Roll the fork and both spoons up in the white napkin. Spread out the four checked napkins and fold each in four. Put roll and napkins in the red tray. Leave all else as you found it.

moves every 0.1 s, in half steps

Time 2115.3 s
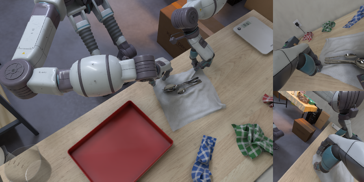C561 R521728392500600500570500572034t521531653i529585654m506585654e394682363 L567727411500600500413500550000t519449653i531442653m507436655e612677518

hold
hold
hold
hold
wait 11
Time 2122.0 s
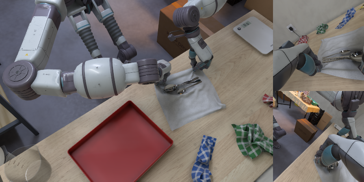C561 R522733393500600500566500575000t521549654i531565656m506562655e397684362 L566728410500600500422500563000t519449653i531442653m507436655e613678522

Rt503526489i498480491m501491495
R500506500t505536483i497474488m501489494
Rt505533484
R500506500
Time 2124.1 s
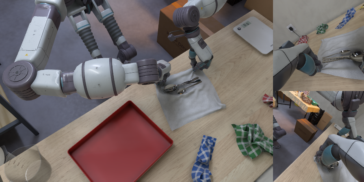C561 R522733393500600500566500575000t519554652i531560654m505559654e396685362 L566728410500600500422500563000t519449653i531442653m507436655e613678522

R502494496
R501486494
R501478492
R501474492
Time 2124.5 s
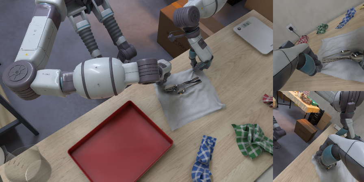C561 R522730392500600500566500575000t519554652i531560654m505559654e397684362 L566728410500600500422500563000t519449653i531442653m507436655e613678522

R501476494
R501480494
R502486496e502486500
R502492498
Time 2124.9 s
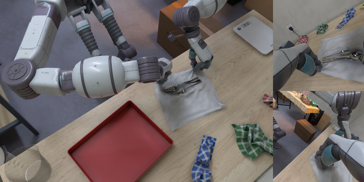C561 R522726391500600500566500575000t519554652i531560654m505559654e397682362 L566728410500600500422500563000t519449653i531442653m507436655e613678522

R500496500t502497501i499504500m500505500
hold
Rm501504501
Rt503509496i499492497m500499499
Rt503508497i500493497
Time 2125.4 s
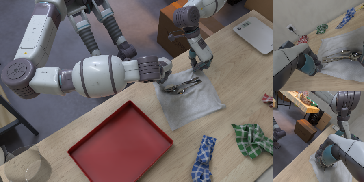C561 R522726391500600500566500575000t519555652i530564655m505563653e397681362 L566728410500600500422500563000t519449653i531442653m507436655e613678522

Rt502502499i500497499m499500500
Rt501498500i500499500m500502501
Ri500499500
Ri500499500
hold
Rt501500500
hold
hold
hold
Rm500499500
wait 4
Rm501499500
hold
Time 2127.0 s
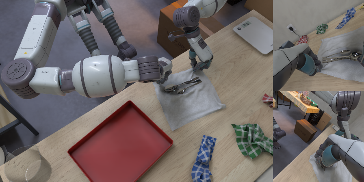C561 R522726391500600500566500575000t519552652i531564655m506564655e397681362 L566728410500600500422500563000t519449653i531442653m507436655e613678522

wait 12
Rt501501500
hold
hold
hold
hold
hold
hold
hold
hold
hold
Ri499499499
hold
hold
Ri500499500
hold
hold
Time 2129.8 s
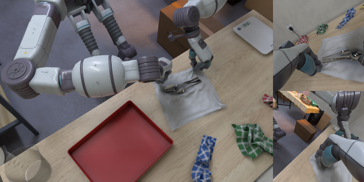C561 R522726391500600500566500575000t519552652i531565655m506564655e397681362 L566728410500600500422500563000t519449653i531442653m507436655e613678522

hold
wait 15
R498500500500506500500i500500499m500500499
R498500502500514500500t501494501i500506501m500506500
R496500502500520500500t501486501i501516502m500510501
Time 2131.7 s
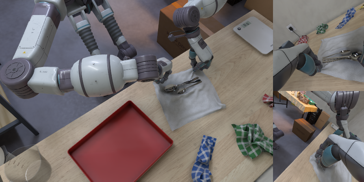C561 R522726391500600500571500571000t520549652i531568655m506567654e396681363 L566728410500600500422500563000t519449653i531442653m507436655e613678522

R496498504500524500500t501482501i501520502m500514500
R496498504500528500500i499511499m500512500
R494498503500532500500t501494500
R493498505500534500500i499499499e465482505
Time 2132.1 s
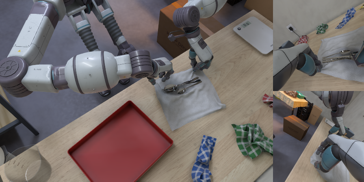C561 R521726392499600500584501554027t521534653i530582655m506581655e391680363 L566728410500600500422500563000t519449653i531442653m507436655e613678522

R493498505500536498500
R494500503500538498500t500501500i500499500
R494500503500538500500
R494500503500538500500
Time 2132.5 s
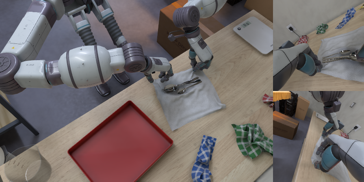C561 R519726392500600500596500529026t521535653i530582655m506581655e385676364 L566728410500600500422500563000t519449653i531442653m507436655e613678522

R496498504500538500500e482480504
R496500504500538500500
R496498504498536500500
R496502504498534500500
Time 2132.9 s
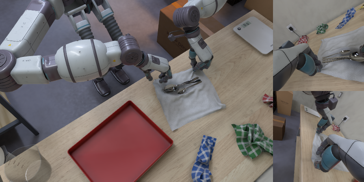C561 R519725393500600500600500505026t521535653i530582655m506581655e382673365 L566728410500600500422500563000t519449653i531442653m507436655e613678522

R496502504500534500500
R496502504500536500500
R496502502498538500500
R498504504498540500500e510490497
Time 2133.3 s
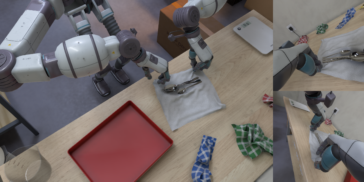C561 R518726394500600500598500479026t521535653i530582655m506581655e382673365 L566728410500600500422500563000t519449653i531442653m507436655e613678522

R498506504500538500500
R498506504500534500500
R498504502498530500500
R498504502498526500500
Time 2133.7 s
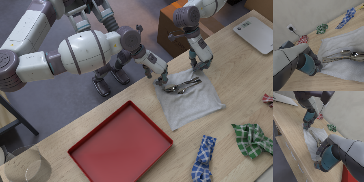C561 R517727394500600500588500453026t521535653i530581655m506581655e385672364 L566728410500600500422500563000t519449653i531442653m507436655e613678522

R500504502500520500500
hold
R500500500
hold
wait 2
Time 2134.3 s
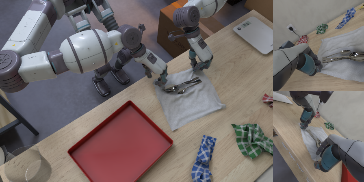C561 R517727394500600500585500447026t521535653i530581655m506581655e387672364 L566728410500600500422500563000t519449653i531442653m507436655e613678522

R500506500
R500514500
R500518500e502502500
R500520500
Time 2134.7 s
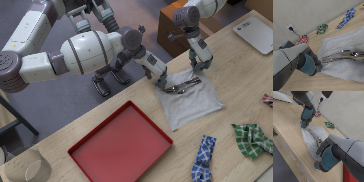C561 R517730394500600500585500447026t521535653i530581655m506581655e387673364 L566728410500600500422500563000t519449653i531442653m507436655e613678522

R500518500
R500514502
R500508500
hold
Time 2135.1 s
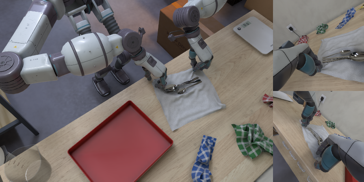C561 R517733394500600500585500447026t521535653i530581655m506581655e387674364 L566728410500600500422500563000t519449653i531442653m507436655e613678522

hold
hold
hold
hold
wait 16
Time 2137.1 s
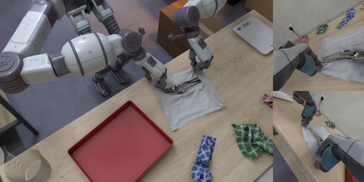C561 R517733394500600500585500447026t521535653i530581655m506581655e387674364 L566728410500600500422500563000t519449653i531442653m507436655e613678522

hold
hold
hold
hold
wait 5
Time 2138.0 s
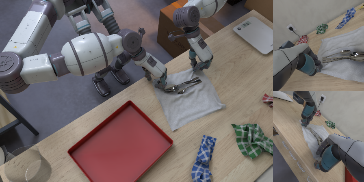C561 R517733394500600500585500447026t521535653i530581655m506581655e387674364 L566728410500600500422500563000t519449653i531442653m507436655e613678522

hold
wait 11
Ri500498500m500499500
Rt500504500i500494500m500495500
Ri500494500
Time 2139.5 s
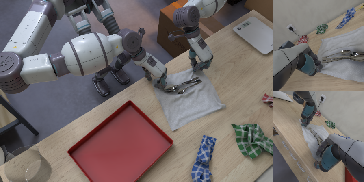C561 R517733394500600500585500447021t521537653i530578655m506578655e387674364 L566728410500600500422500563000t519449653i531442653m507436655e613678522

Ri500494500m500495500
Rt500504501i500494500m500495500
Ri500494500m500495500
Rt500505500i500493500m500494500
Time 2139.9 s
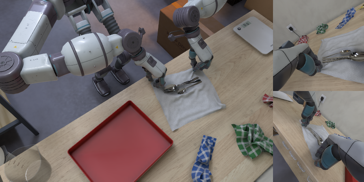C561 R517733394500600500585500447010t521541654i530571655m506572655e387674364 L566728410500600500422500563000t519449653i531442653m507436655e613678522

Rt500507499i500493499m500494499
Rt500507499i500493499m500494499
Rt500505500i500494499m500495500
Rt500504500i500495499m500496500
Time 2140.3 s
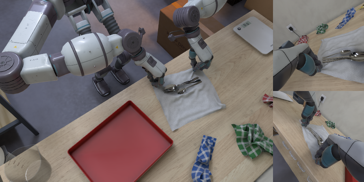C561 R517733394500600500585500447000t521547654i530564655m506565654e387674364 L566728410500600500422500563000t519449653i531442653m507436655e613678522

Rt500505500m500496500
Rt500506500m500496500
Rt500507499
Rt501507498i499497499m500499499
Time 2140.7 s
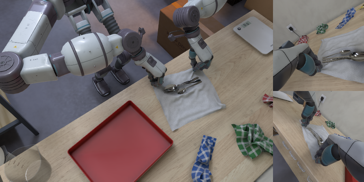C561 R517733394500600500585500447000t520550654i531563655m506561655e387674364 L566728410500600500422500563000t519449653i531442653m507436655e613678522

Rt503519493i499489496m500495497
Rt504530487i498481492m501491495
Rt505534484i498477489m501489494
hold
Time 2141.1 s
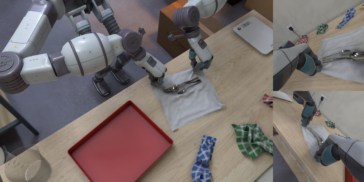C561 R517733394500600500585500447000t520554653i532561654m506560654e387674364 L566728410500600500422500563000t519449653i531442653m507436655e613678522

Ri496479490
hold
R502500498
hold
hold
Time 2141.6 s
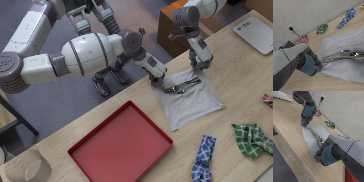C561 R517733394500600500585500447000t519554652i531561655m505560654e387674364 L566728410500600500422500563000t519449653i531442653m507436655e613678522

R502500500
hold
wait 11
R500496498
R500490496
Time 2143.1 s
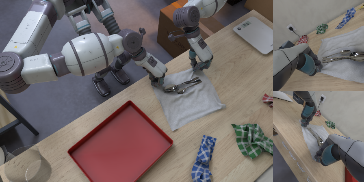C561 R518732394500600500585500447000t519554652i531561655m505560654e387674364 L566728410500600500422500563000t519449653i531442653m507436655e613678522

R503486494
R503484494i498478489
R503482494
R503482492i498478489
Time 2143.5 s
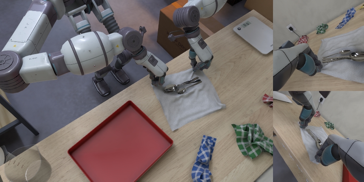C561 R518729393500600500585500447000t518554652i530562655m505560654e387673364 L566728410500600500422500563000t519449653i531442653m507436655e613678522

R501486494t503497501i500503500m501504501
R500490496
Rt503498501
Rt503509497i499493497m500498499
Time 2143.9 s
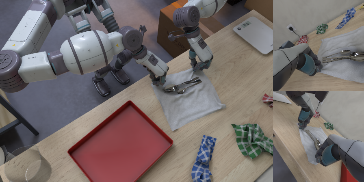C561 R518727392500600500585500447000t520552653i530566655m506564654e387672364 L566728410500600500422500563000t519449653i531442653m507436655e613678522

hold
Rt502506498i500495498m500498499
Rt502501500i501498500m500500499
Rt502499500i501499500m500501500
hold
Rt501500499
Rt501501499m500499500
Rt501502499i500498499
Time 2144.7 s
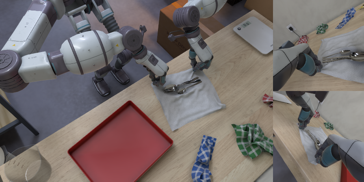C561 R518727392500600500585500447000t520551652i531564655m506563654e387672364 L566728410500600500422500563000t519449653i531442653m507436655e613678522

hold
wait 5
R498498500t501502500i500499500m500501500 L502496496500506500500
R496496500t501494501i500507501m500507501 L507490495500512500500
R492496499t501483501i500516502m500516501 L509488493500516500500
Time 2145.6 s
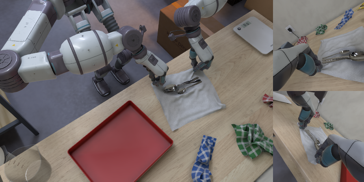C561 R518727392500600500585500447000t520551653i531566655m506565654e387672364 L566727410500600500425500566000t519449653i531442653m507436655e613678523

R492496499t501478500i500518501m500520500 L509488491500518500500
R492496497i499516500 L509490487500520500500
R494494497i499509499m500508500 L511492487500520500500e502492516
R494496499i499504499 L511494487498522500500
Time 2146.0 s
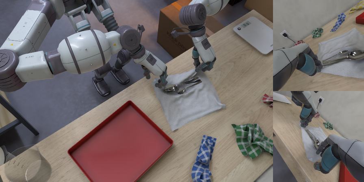C561 R516726392500600500585500447035t521530653i530586655m505585655e385672364 L568726407500600501435500576000t519449653i531442653m507436655e614677526

R496496500500500502500 L513494487498522502500
R496496500t500501501i500499500 L513498485500522502500
R496496500i500499500 L513498485500520500500
R496496498e494490501 L509498487498518500500
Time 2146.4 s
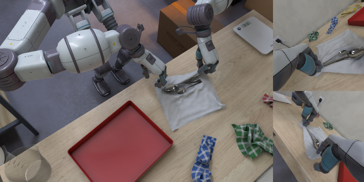C561 R515725392500600500585500447036t521530653i530586655m505586655e384671365 L571725404500600501448499585000t519449653i531442653m507436655e614677528

L507498491498514500500
L504500496
hold
hold
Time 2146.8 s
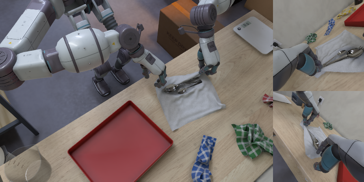C561 R515724391500600500585500447036t521530654i530586655m505586655e384670365 L572725403500600500453500588000t519449653i531442653m507436655e614678529

hold
hold
hold
hold
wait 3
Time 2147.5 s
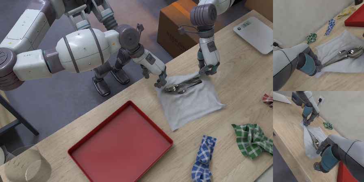C561 R515724391500600500585500447036t521530654i530586655m505586655e384670365 L572725403500600500453500588000t519449653i531442653m507436655e614678530

hold
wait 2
R502498500500494500500
R506498501500486500500t500496500i500503500m500504500 L498500504500498500500
R508498501500480500500i500504500 L495500506500496500500
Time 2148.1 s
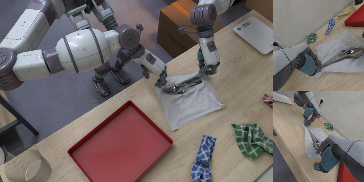C561 R516724391499600500587500451037t521529654i530587655m505587655e384670365 L572725403500600500452500588000t519449653i531442653m507436655e614678530

R510498501500476500500 L495500506500494500500
R512496501500472498500 L495502506500494500500
R514496503500468498500 L493502507500492500500
R514498503500466500500e500496500 L493502507500492500500
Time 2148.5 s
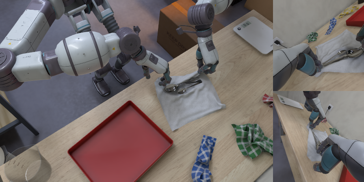C561 R518724392500600500594500467043t521526654i530590655m505590655e383671365 L571725404500600500449500586000t519449653i531442653m507436655e614678529

R516498503502464500500 L493502507500492500500
R516498502502464498500 L493502509502494500500
R516498502502464498500 L493502509502494500500
R516500502500466500500 L493502507500494500500
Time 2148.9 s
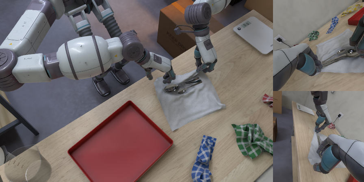C561 R521723392500600500600500496043t521526654i530590655m505590655e384671365 L569725407500600500444500583000t519449653i531442653m507436655e614678529

R516500503500466500500 L493504507500492500500e500494498
R516502505500466500500 L493506507500494500500
R514504503502466500500 L493506507500494500500
R516508503502466500500e525512494 L493510507500494500500
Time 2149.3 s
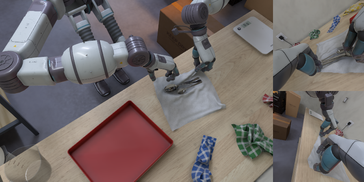C561 R524723393500600499598500518043t521526654i530590655m505590655e389674364 L568726408500600500441500580000t519449653i531442653m507436655e614678529

R516510503502464500500e531512495 L493512507500494500500
R516512503500464500500e531516495 L493514507502494500500
R516512505500466500500e533518495 L491512507500494500500
R514514505500468500500e532516497 L491516507500496500500
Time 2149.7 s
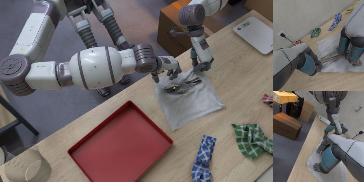C561 R528726394500600500589500545043t521526654i530590655m505590655e395677363 L566729410500600500436500577000t519449653i531442653m507436655e614679528

R514512503500470500500 L493514505500496500500
R512510503500476500500 L496510504
R508512503500484502500 L496510504500498500500
R506504501500492500500 L498504502
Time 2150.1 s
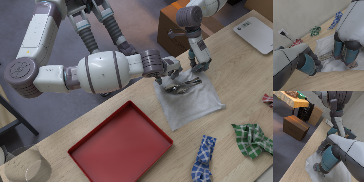C561 R530728395500600500580500560043t521526654i530590655m505590655e401680362 L565731411500600500435500576000t519449653i531442653m507436655e614680528

hold
R498500500
R498500500500500500500
R500500500
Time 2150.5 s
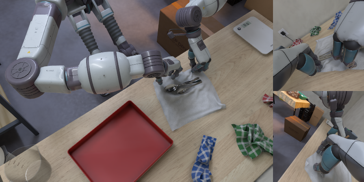C561 R530728395500600500579500561043t521526654i530590655m505590655e401680362 L565732411500600500435500576000t519449653i531442653m507436655e614680528

hold
hold
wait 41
R500504500 L500502500
R500510500
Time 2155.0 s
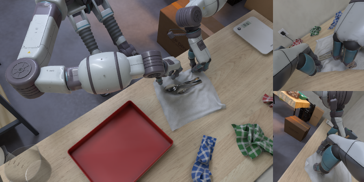C561 R530729395500600500579500561043t521526654i530590655m505590655e401680362 L565732411500600500435500576000t519449653i531442653m507436655e614680528

R500514498 L500504500
R500516498 L500504500
R500514500 L500504500
R500512500
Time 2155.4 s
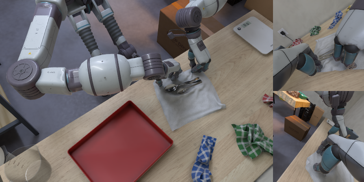C561 R530732395500600500579500561043t521526654i530590655m505590655e401682362 L565732411500600500435500576000t519449653i531442653m507436655e614680528

L500502500
hold
hold
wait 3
R500502500 L500502500
